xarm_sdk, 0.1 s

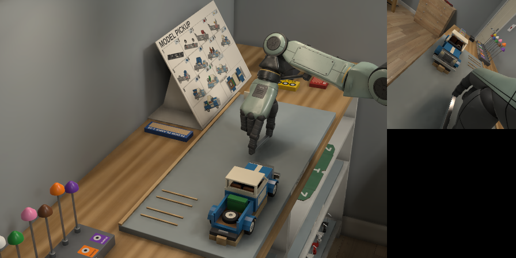R 532 70 53, 1 0 -100, -6 100 0, 57, tips 20 5 149, 20 110 150, 8 53 78, -13 50 71. Camera -189 1365 937, 51 -70 -50, -81 -59 -2
arm.set_servo_cartesian([532.0, 69.6, 52.6, -179.9, 0.3, -176.7])
arm.set_gripper_position(424)
arm.move_thumb(19.6, 4.9, 148.8)
arm.move_index(19.8, 110.4, 150.2)
arm.move_middle(7.9, 52.5, 78.2)
arm.move_ring(-13.4, 49.5, 70.6)

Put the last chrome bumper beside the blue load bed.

arm.set_servo_cartesian([523.9, 91.1, 91.5, -179.6, -0.1, -181.2])
arm.set_gripper_position(314)
arm.move_thumb(20.6, 20.8, 148.8)
arm.move_index(20.6, 95.0, 151.0)
arm.move_middle(7.9, 53.5, 76.2)
arm.move_ring(-13.4, 50.4, 68.4)
